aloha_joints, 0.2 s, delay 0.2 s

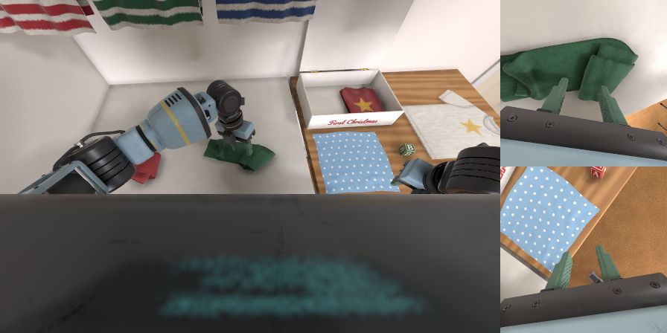R joints 70 88 -75 144 48 -80 100, 318 -392 277, 29 -22 -93, -61 -79 0, 40. L joints 73 13 -68 74 65 -86 24, 500 27 175, -10 -19 -98, -48 -85 21, 50. Torso joints 470. Base. Head 0 62. Camera 136 0 729, 47 0 -88, 0 -100 0
[1.281, 0.226, -1.188, 1.283, 1.137, -1.499, 0.415, 0.45, 1.216, 1.537, -1.316, 2.513, 0.837, -1.398, 1.751, 0.36, 0.470, 0.000, 0.000, 0.000, 0.000, 1.081]

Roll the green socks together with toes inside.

[1.312, 0.163, -1.252, 1.347, 1.050, -1.568, 0.532, 0.45, 1.217, 1.537, -1.316, 2.514, 0.837, -1.398, 1.751, 0.36, 0.470, 0.000, 0.000, 0.000, 0.000, 1.080]
